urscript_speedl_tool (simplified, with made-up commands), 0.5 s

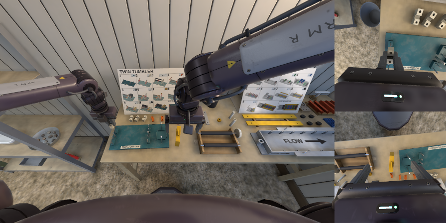R 63 399 237, 0 100 0, -100 0 0, 110. L -312 527 350, 0 100 0, 100 0 5, 15. Base. Head 0 50. Camera 626, 0 77 64, 100 0 0

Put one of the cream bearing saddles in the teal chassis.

right: speedl(in_tool([0.000, 0.000, 0.000, 0.00, 0.00, 0.00]), a=5)
right: rq_move(0)
left: speedl(in_tool([0.002, -0.001, 0.044, 0.00, 0.01, 0.00]), a=5)
left: rq_move(255)
set_base([0.000, 0.000, 0.000])
set_head([0.00, 0.00])
